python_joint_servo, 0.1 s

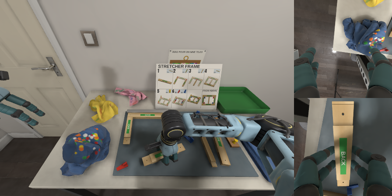R joints 63 47 -78 134 72 -96 73, 317 -116 856, 0 1 -100, 98 20 0, 28, tips 18 -22 130, 19 23 131, -19 22 131, -19 -22 131. L joints 118 77 -91 107 -76 113 -58, 399 372 1082, 0 0 -100, 0 -100 0, 112, tips 19 66 131, 19 -66 131, -19 -66 131, -19 66 131. Torso joints 649. Base. Camera 136 -11 1356, 74 -11 -66, -14 -99 0
right.servo_j([1.107, 0.819, -1.359, 2.342, 1.254, -1.680, 1.269])
right.gripper.move(0.028)
right.move_thumb(0.018, -0.022, 0.130)
right.move_index(0.019, 0.023, 0.131)
right.move_middle(-0.019, 0.022, 0.131)
right.move_ring(-0.019, -0.022, 0.131)
left.servo_j([2.055, 1.346, -1.585, 1.862, -1.323, 1.975, -1.004])
left.gripper.move(0.112)
left.move_thumb(0.019, 0.066, 0.131)
left.move_index(0.019, -0.066, 0.131)
left.move_middle(-0.019, -0.066, 0.131)
left.move_ring(-0.019, 0.066, 0.131)
torso.move(0.649)
base.move(0.000, 0.000, 0.000)

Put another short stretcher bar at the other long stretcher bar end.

right.servo_j([1.132, 0.842, -1.362, 2.290, 1.268, -1.657, 0.983])
right.gripper.move(0.013)
right.move_thumb(0.018, -0.007, 0.125)
right.move_index(0.019, -0.001, 0.121)
right.move_middle(-0.019, -0.001, 0.121)
right.move_ring(-0.019, 0.002, 0.121)
